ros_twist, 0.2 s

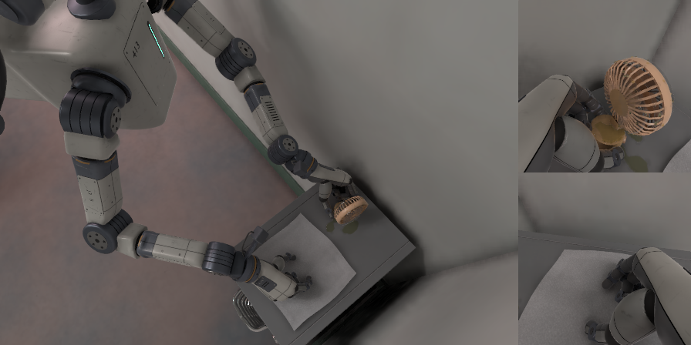R 465 -363 15, 46 44 -77, 68 -73 -1, 29, tips 15 17 124, 15 77 125, 6 44 75, -10 40 66, -22 39 60. L 561 -206 15, 34 -69 -64, -92 -39 -7, 24, tips 15 -18 124, 14 -71 125, 6 -44 67, -10 -40 59, -21 -39 54. Camera 440 -467 855, -12 38 -92, 99 13 -7

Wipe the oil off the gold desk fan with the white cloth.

right_twist: {linear: {x: 0.001, y: -0.001, z: -0.014}, angular: {x: 0.00, y: 0.00, z: 0.00}}
right_gripper: {position: 0.029}
right_thumb: {thumb_x: 0.000, thumb_y: 0.000, thumb_z: 0.000}
right_index: {index_x: 0.000, index_y: 0.000, index_z: 0.000}
right_middle: {middle_x: 0.000, middle_y: 0.000, middle_z: 0.000}
right_ring: {ring_x: 0.000, ring_y: 0.000, ring_z: 0.000}
right_little: {little_x: 0.000, little_y: 0.000, little_z: 0.000}
left_twist: {linear: {x: 0.000, y: 0.000, z: 0.000}, angular: {x: 0.00, y: 0.00, z: 0.00}}
left_gripper: {position: 0.009}
left_thumb: {thumb_x: 0.000, thumb_y: 0.000, thumb_z: 0.000}
left_index: {index_x: 0.000, index_y: 0.000, index_z: 0.000}
left_middle: {middle_x: 0.000, middle_y: 0.000, middle_z: -0.009}
left_ring: {ring_x: 0.000, ring_y: 0.000, ring_z: 0.000}
left_little: {little_x: -0.002, little_y: -0.005, little_z: -0.006}
